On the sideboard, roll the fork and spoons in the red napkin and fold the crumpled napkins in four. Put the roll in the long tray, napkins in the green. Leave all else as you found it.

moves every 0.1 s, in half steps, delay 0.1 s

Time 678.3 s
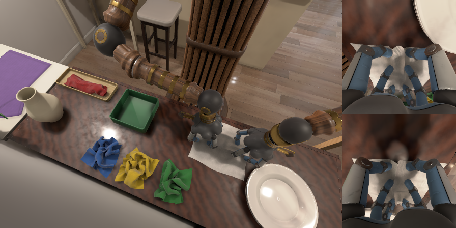C561 R548680320514599494591490539054t500462677i536500677m500536677r464500677e452597381 L590680303485599505538510408053t500536677i535499677m500464677r464500677e686556323

Ri499500500 L503504503t500500501r501500500
R497506507t500500501m500498500r502500500
R497506507i498500500 L503506505t500500501m500501500r501500500
Rt500500501m500498500 Li499500500r501500500
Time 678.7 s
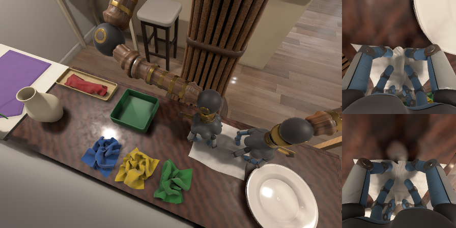C561 R548680320514599494591489539052t500464677i536500677m500535677r465500677e451597381 L590680302485599505538510408051t500534677i534500676m500464677r465500677e686556323

Ri498500500r501500500 L503504505m500501500
R497506507t500500501m500498500r501500500 Lt500501501m500502500r501500500
Rr502500500 L503506503t500501501r502500500
R497506507t500500501i499500500 Lt500501501i499500501
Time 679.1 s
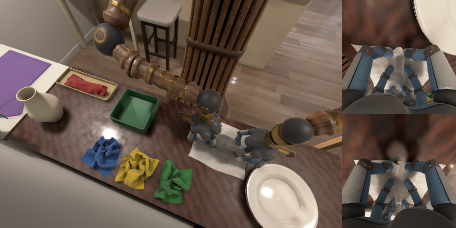C561 R547680320514599494591489539048t500466677i534500677m500533677r467500677e451597381 L590680302485599505538510408048t500533676i533500676m500465677r466500677e686556323

R497506507i499500500m500499500 L503504505t500501501
R495506505t500500501i498500500m500499500r501500500 L505504505t500501501m500501500
Rm500498500r501500500 L503506503r501500500
R497504507t500499501r502500500 L503506503t500501501i500501500m500501500
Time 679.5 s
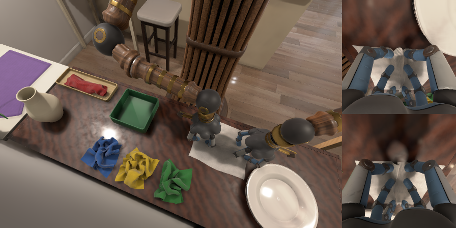C561 R547680320514599494591489539043t500468676i532500676m500532677r468500677e451597382 L591681302485599505538511408045t500531676i531499676m500467677r468500677e686556324

Rt500499501i499500500 Lm500501500
Rm500499500 Lr501500500
R499504504t500499501m500499500r501500500 L501504504
Ri499500500 Lt500501502m500501500
Rt500499501m500499500r501500500
Li500500501r501500500
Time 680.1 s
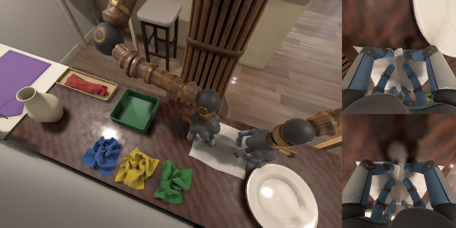C561 R546681321514599494591489539040t500470676i530500676m500529677r471500677e450597382 L591681302485599505538510408041t500529676i530500676m500469677r469500677e686556324

Rm500499500 Lt500501501i499500501m500501500r502500500
Rt500501501i497500500m500497499r503500499 Lt500500501i497500500m500503499r504500499
R497506505t500503499i494500498m500494497r506500497 L501506506t500497499i494500498m500507498r507500497
R495508507t500504499i493500498m500493497r507500497 L503508503t500497499i494500497m500507497r507500497
R495508507 L503508503t500497499i495500498m500506498
R495506507 L505506505
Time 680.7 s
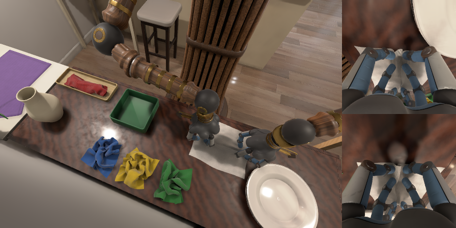C561 R546681321514599494591489539032t500473675i526500675m500525675r475500675e450597383 L592681302485599505538510408034t500526675i526500675m500473676r474500675e687556324

R495506507t500500501i498500499m500498500r502500500 L505506505t500500501i498500500r502500500
R495506507 L503506503m500501500
R495504505t500499502i498500500r502500500 L503506503t500501502i499500500m500501500r502500500
R495504505m500498500 L505506503i499500500m500502500
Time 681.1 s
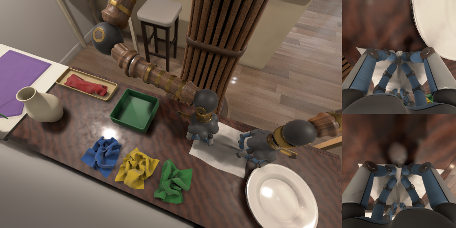C561 R545681321514599494591489539023t500478674i522500674m500521674r479500674e449597383 L593682301485599505538511408025t500522673i522500674m500477674r478500674e687556324

R495504505t500498502i498500500r502500500
R495504505t500498502m500498500r502500500 L503504503t500502502i499501500m500502500r502500500
Rt500498502i498499500m500498500 Li499501500
R497504505t500498502r502500500 Lt500502502i498500500m500502500
